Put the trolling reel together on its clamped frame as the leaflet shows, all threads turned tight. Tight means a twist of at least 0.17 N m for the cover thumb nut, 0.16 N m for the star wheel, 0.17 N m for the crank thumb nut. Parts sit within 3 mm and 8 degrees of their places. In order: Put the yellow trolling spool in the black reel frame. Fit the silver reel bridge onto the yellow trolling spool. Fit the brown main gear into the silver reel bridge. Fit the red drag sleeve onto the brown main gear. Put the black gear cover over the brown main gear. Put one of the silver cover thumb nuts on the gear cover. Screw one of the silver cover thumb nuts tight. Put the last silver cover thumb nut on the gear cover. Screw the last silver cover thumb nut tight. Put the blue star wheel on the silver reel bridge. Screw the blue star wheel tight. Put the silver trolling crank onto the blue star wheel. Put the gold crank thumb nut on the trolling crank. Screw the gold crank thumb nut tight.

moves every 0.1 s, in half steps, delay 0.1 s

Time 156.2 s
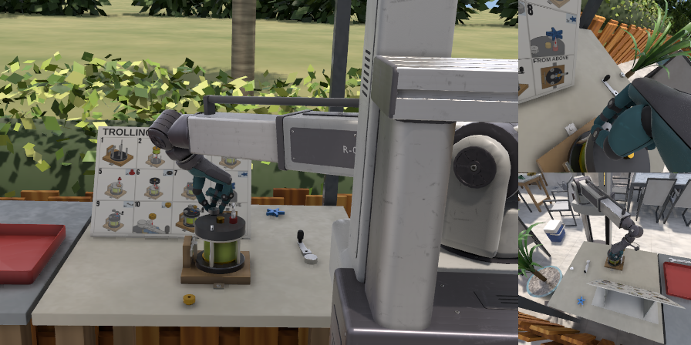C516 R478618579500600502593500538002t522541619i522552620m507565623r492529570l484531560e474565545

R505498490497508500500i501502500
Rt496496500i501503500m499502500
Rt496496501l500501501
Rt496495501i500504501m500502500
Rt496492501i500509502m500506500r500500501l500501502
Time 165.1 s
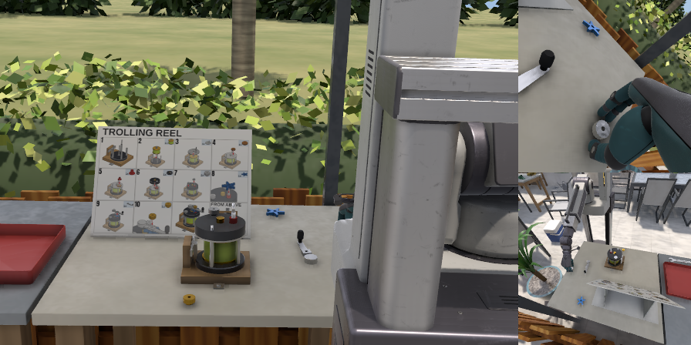C516 R564649606500600500481500598036t515522622i523573623m507573623r491532578l482532570e575590556

Rt500505500i500497500m500495500
Rm500495500
Rt500504500i500497500m500495500
Rt500504500i500497500m500495500
Rt500504500i500497500m500495500
Rt500504500i500497500m500495500
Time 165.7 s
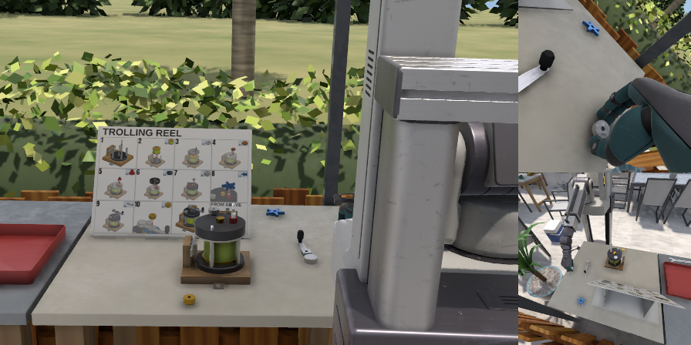C516 R564649606500600500481500598025t515528622i523569623m507566623r491532578l482532570e575590556

Rt500499500i500496500m500499500
hold
Ri500496500
Ri500496500
Ri500496499
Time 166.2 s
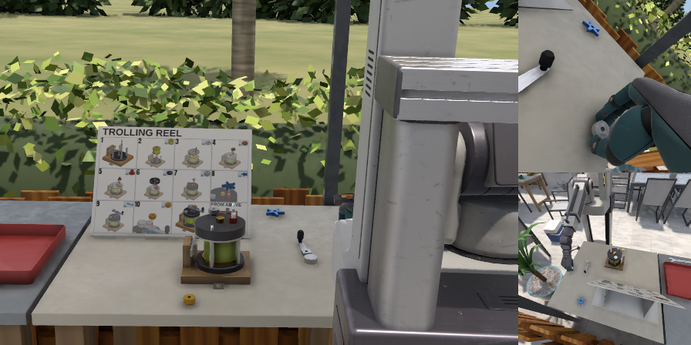C516 R564648606500600500481500598022t515528622i523564623m507565624r491532578l482532570e575590556

Ri500496499
Rt501505499i500499500m499497499
Rt501510498i500498500m499495498r500499497l501500498
Rt501508498r500499496l501499496
Rt501508498i499497499m500495498r500499496
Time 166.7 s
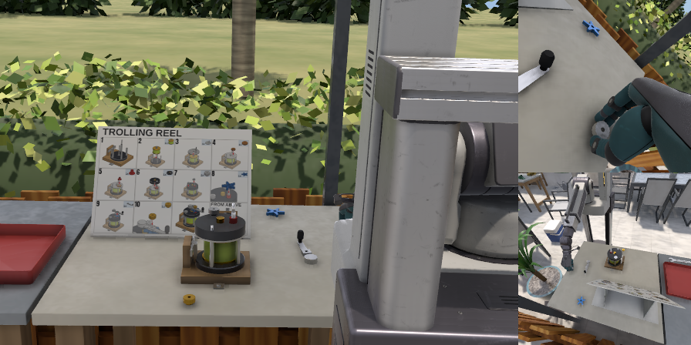C516 R564649606500600500481500598019t515528622i524561623m506564623r491532578l482532570e575590556

Rt501509497i499496499m500494498r500499496l502499496
Rt500510497r500499496l502500496
R501492502r500499496l501500496
R501482502i499495499r500499496l501499496
R501472502m500493497r500499496l500499496
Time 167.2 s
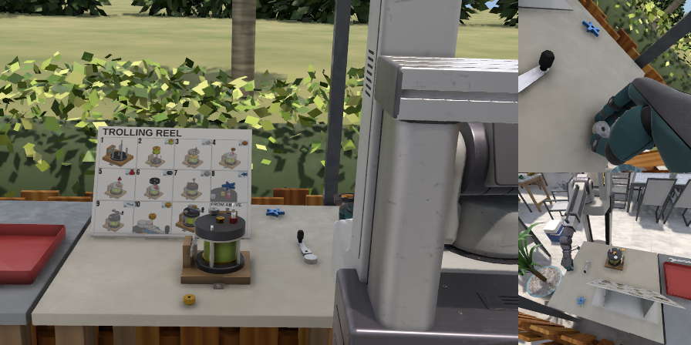C516 R564648606500600500481500598017t515530622i524561622m506564623r491530572l484531563e575589556

R501466502r500499496l500500497
R503466500t500510497r500500496
R501468502t500511497r500500496l500501499
R501480502r500500496
Rt501512496r500500496
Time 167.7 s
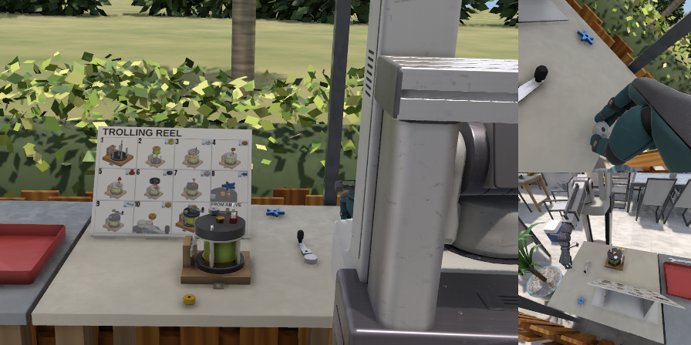C516 R564639606500600500481500598017t515529622i523560622m506563623r492529567l483531557e575582556

hold
Rt501513496
R497496500502498499500m500492497
R480482496507486499500i499495499
R461466491513470502500
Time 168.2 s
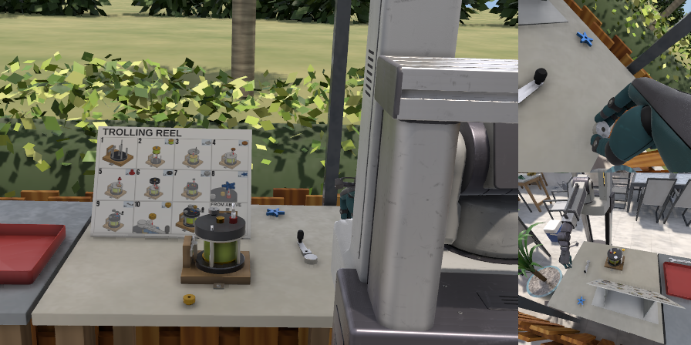C516 R564639606500600500481500598017t515530622i523560622m506563623r492529565l483531556e575581556

R439454484518458503500t501514495
R421448476524452503500
R414448471524452503500
R413450469521452503500
R413452466517454501500
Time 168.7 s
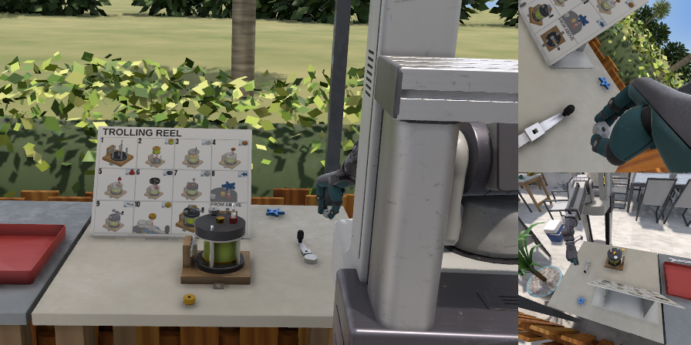C516 R546626601497598518446483582016t515530622i523560622m507563623r492529564l483531556e569575548

R412452462510456499500
R415454459506456498500
R415458457503456497500
R414458452502456496500
R415460447502456496500
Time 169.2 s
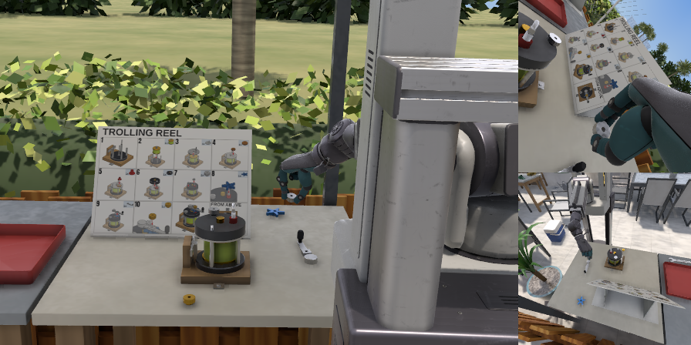C516 R525614592491596525419478555016t515530621i523560622m507563623r492529564l483531556e559566544

R418464441502454496500
R421468439499454496500
R421472436495454494500
R423478432492452491500
R426488429487450485500
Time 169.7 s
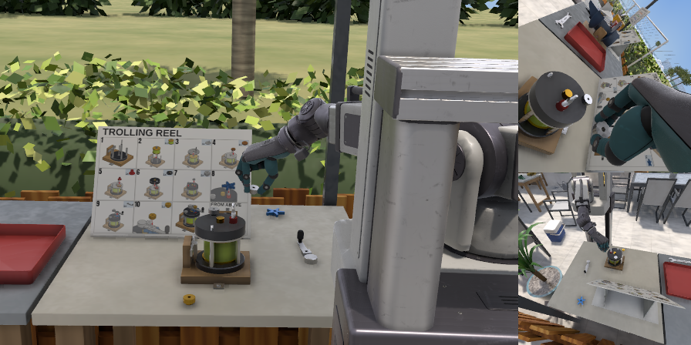C516 R501605576487597521403483517016t515530621i523560622m507563623r492529564l483531556e544557542

R428500428483448480500
R436522434482448482500
R446542441481454484500
R469550464487472488500
R488546484
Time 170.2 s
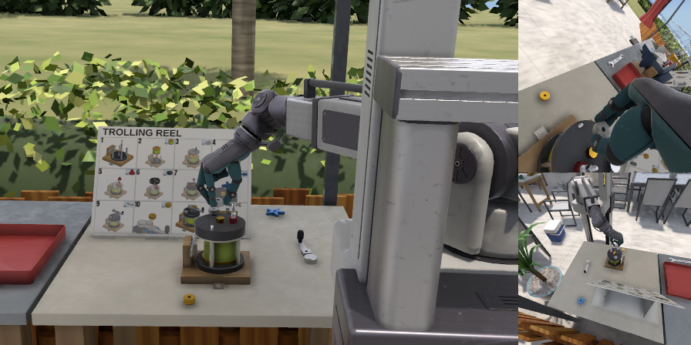C516 R481607555497600504405498469016t515530621i523560622m507563623r492529564l483531556e521556545

R499526496496498498500
hold
hold
hold
R501504502
R502508499498500501500
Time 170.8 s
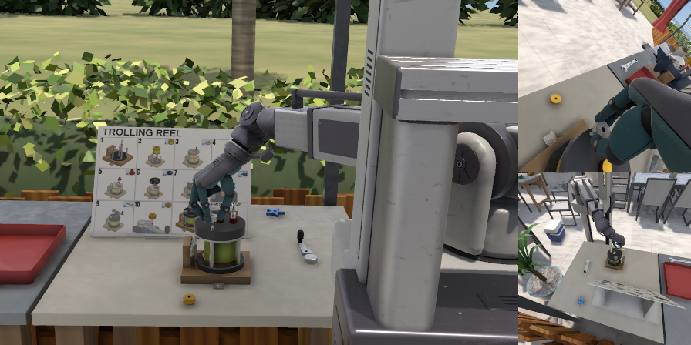C516 R479614553500600500407500464016t515530621i523560622m507563623r492529564l483531556e518561546

hold
hold
hold
R501504502
R501508502
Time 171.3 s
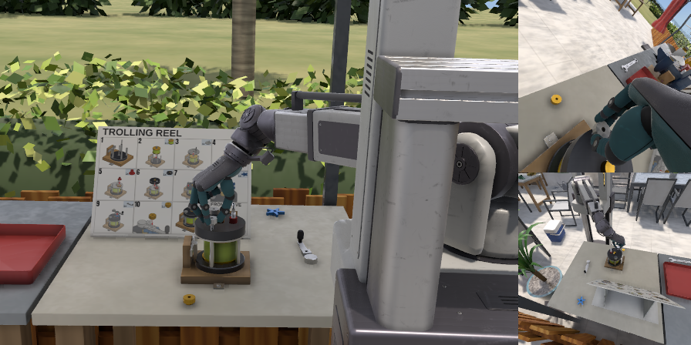C516 R479615553500600500407500464016t515530621i523560622m507563623r492529564l483531556e518562546

R503510503
R503510503
R501508502
hold
R501500502
